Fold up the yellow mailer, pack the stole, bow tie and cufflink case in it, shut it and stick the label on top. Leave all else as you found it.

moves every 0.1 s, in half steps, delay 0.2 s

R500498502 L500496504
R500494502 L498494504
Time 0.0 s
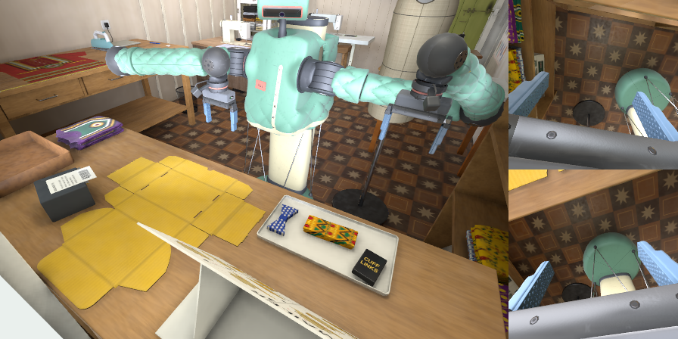C536 R472608466500600500419500559110e367567534 L600588398500600500419500558110e694588461

R500488504e502494494 L498486502e498486494
R498476504e502482496 L500476502e498474496
R498464504e502470496 L500462504e498462496
R500456504e504466494 L500456504e498458494
R500448502e504460494 L498446502e494456490
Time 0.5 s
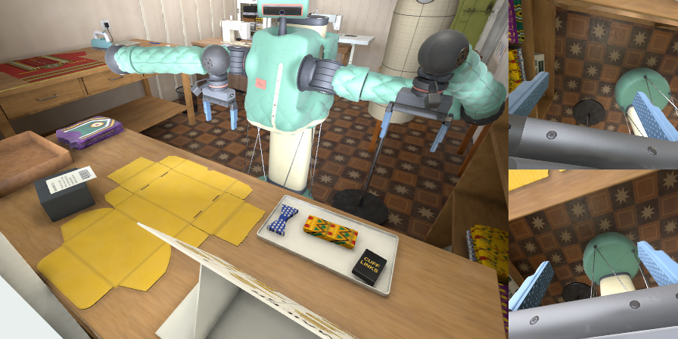C536 R472605466500600500419500559110e367565534 L600585398500600500419500559110e694586461

R500446502e504458494 L498444502e494456490
R500450502e504460494 L500448504e496456492
R500462504e504468494 L500462504e498460496
R500464504e502470494 L500464504e498464496
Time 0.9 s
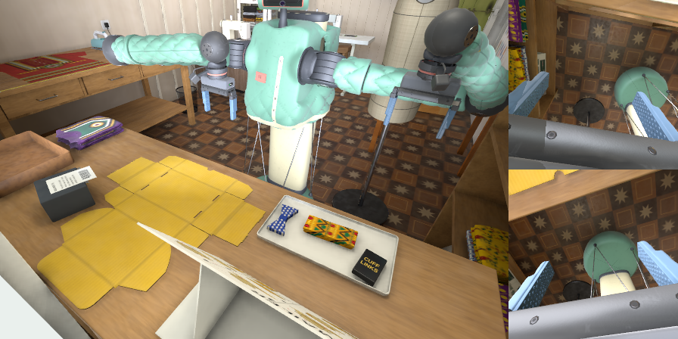C536 R472596466500600500419500559110e367556534 L600575398499600500419500559110e694577461

R498460502e502466494 L500458502e498458496
R498450502e504458494 L500450504e498452494
R500456504e504464494 L498456504e498454496
R500460504e504466494 L498458504e496460494
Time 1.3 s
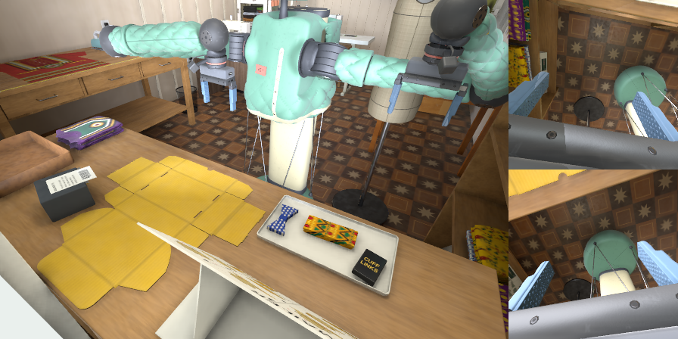C536 R472588466500600500419500559110e367548534 L601568398500600500419500559110e694569461

R500462502e504468494 L500460502e496462494
R500462502e504470494 L500462502e496464494
R500464504e504472494 L498464504e496464494
R498468504e502474494 L498466504e498466496
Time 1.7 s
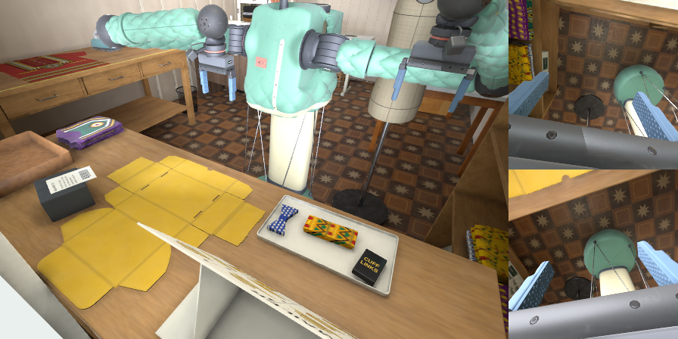C536 R472579466500600500419500559110e367539534 L600559398500600500419500559110e694561461

R498458504e502466494 L500456504e496458494
R500450504e504458494 L500448504e496452494
R500456504e504464492 L500456504e498456494
R500460502e504466492 L500460504e498458494
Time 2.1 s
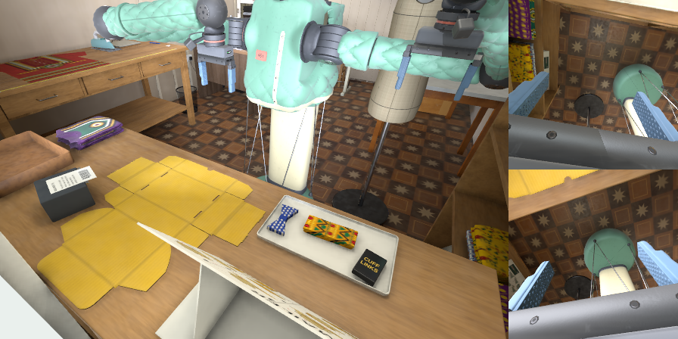C536 R472572466500600500419500559110e367532534 L600552398500600500419500559110e694554461

R500458502e504462494 L498454502e496454494
R500458504e504466494 L498458504e496456494
R498462504e504470494 L498462504e496462494
R498462502e504470494 L500462504e496464494
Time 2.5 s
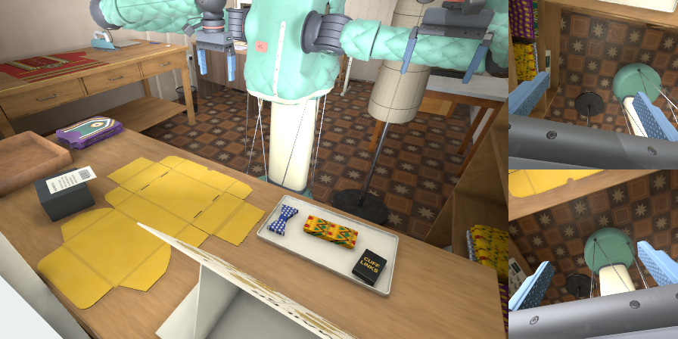C536 R472563466500600500419500559110e367523534 L600543398500600500419500559110e694545461

R500464502e504470492 L500462504e496464494
R500468504e504472492 L500466504e498460498
R500478504e502478494 L498474504e500464498
R500488504
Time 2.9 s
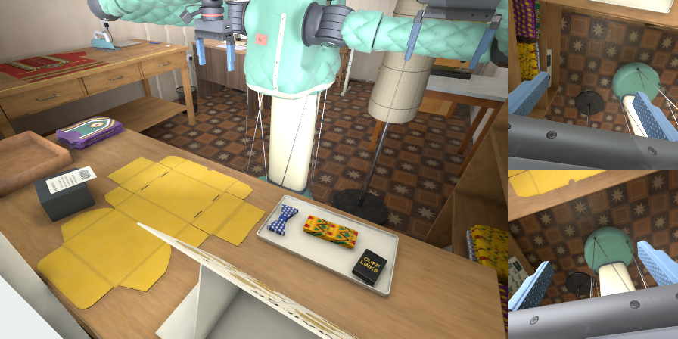C536 R472556466500600500419500559110e367516534 L600536398500600500419500559110e694538461

hold
L500496502
hold
hold
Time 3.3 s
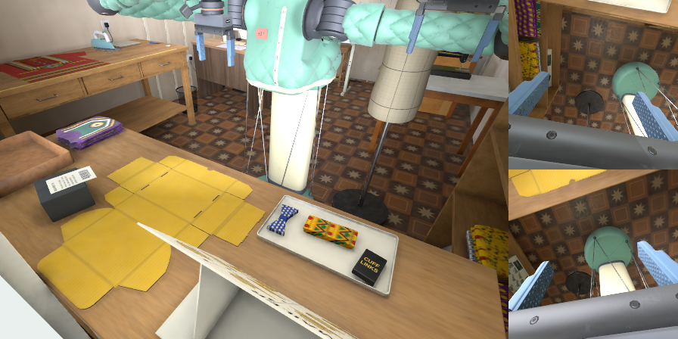C536 R472553466500600500419500559110e367513534 L600533398500600500419500558110e694533462

hold
B504501498
B511502494
B519503490
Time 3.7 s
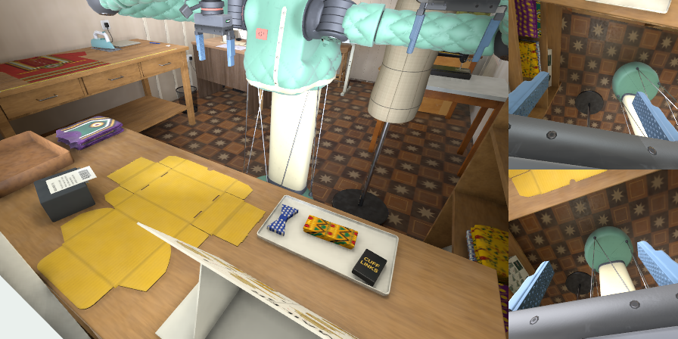C536 R472553466500600500419500559110e367513534 L600533398500600500419500559110e694534462

B527503487
B532504484
B533504483
B532504483
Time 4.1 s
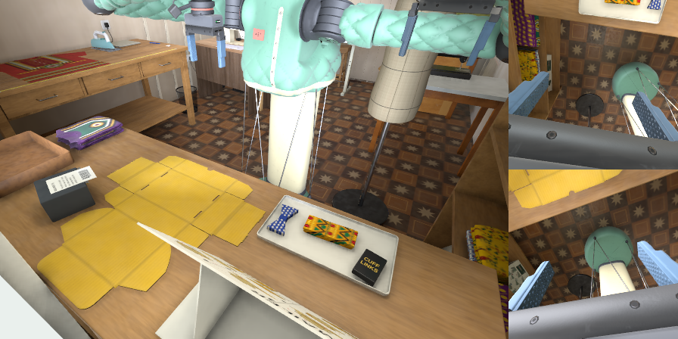C536 R464553460500600500421500561110e362513532 L590533388500600500421500561110e687533450

B527504486
B520503489
B511501494
hold
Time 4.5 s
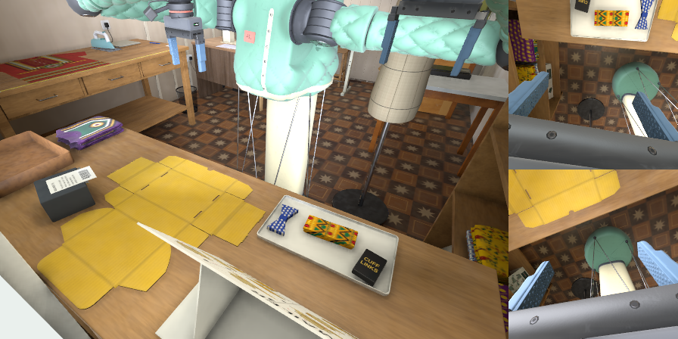C536 R452553452500600501424500564110e353512529 L575533375500600500424500564110e675534433

R500496506
hold
hold
hold
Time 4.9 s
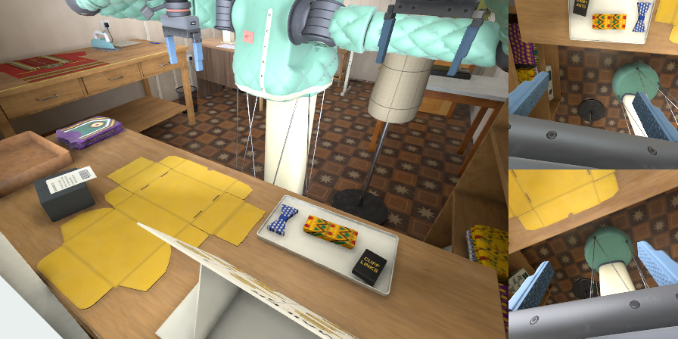C536 R451553452500600500424500565110e352512528 L574533374499600500424500565110e673534430

hold
hold
hold
hold
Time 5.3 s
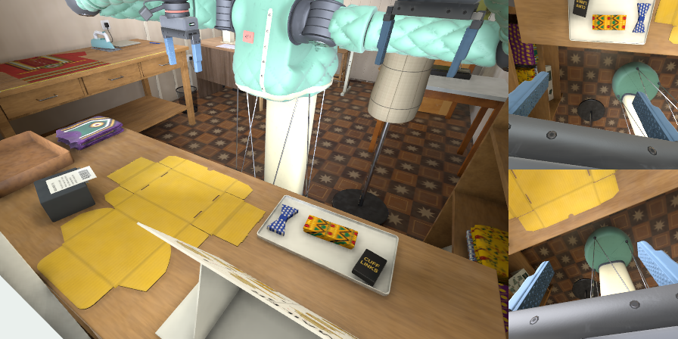C536 R450553451500600501424500565110e352513528 L573533373500600500424500565110e672533429

hold
hold
R500500502
R506502504502502496500
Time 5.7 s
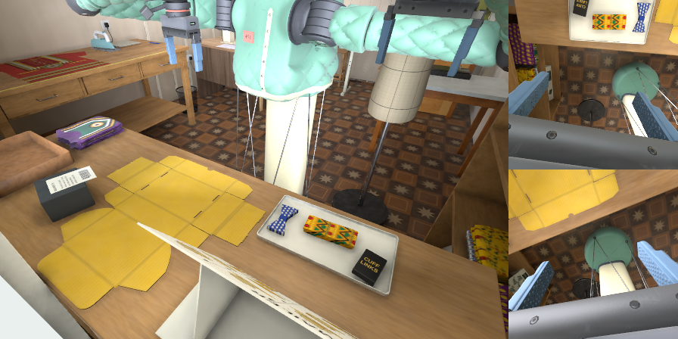C536 R451553452500600500424500565110e352512528 L574533374500600500424500565110e672534429

R514502503502504492500e504506492
R522504505503506488500e502510492
R530506505505506484500e502514490
R538510504507508480500e503514488
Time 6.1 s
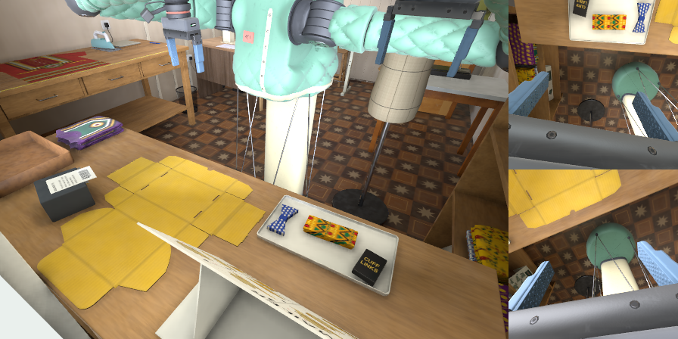C536 R453554452504600501425502567110e352513528 L573533373500600500424500565110e672534429

R544510504507512476500e505514488
R550508504509514472500e503522488
R556506503513516467500e503522488
R562504503514520465500e505522486
